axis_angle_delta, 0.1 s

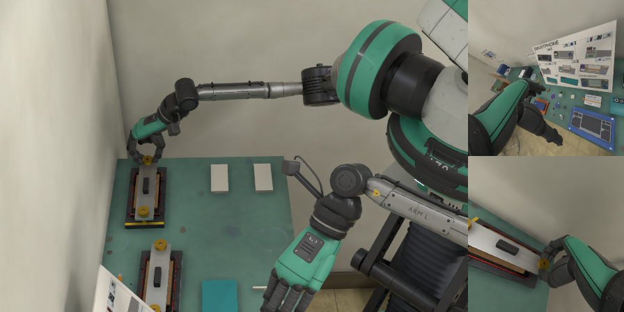R 256 -679 56, 0 1 -100, 64 -77 0, 20, tips 15 31 123, 24 67 125, 6 66 124, -10 40 61, -21 40 55. L 490 -37 314, 0 0 -100, -100 0 0, 96, tips 15 12 123, 21 -106 124, 4 -106 125, -13 -107 122, -28 -104 102. Base. Camera 1017 325 1183, -54 -51 -67, -68 73 1

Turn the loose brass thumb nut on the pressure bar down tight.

right position: 0.2 -0.1 0.2; rotation: -0.01 -0.01 -1.00 30.0; gripper: 0.5; thumb: 0.2 0.8 -0.2; index: -0.1 -0.4 -0.1; middle: 0.0 -0.4 -0.1; ring: 0.0 0.1 -0.3; little: 0.0 0.1 -0.2
left position: 0.0 0.0 0.0
base: 0.0 0.0 0.0
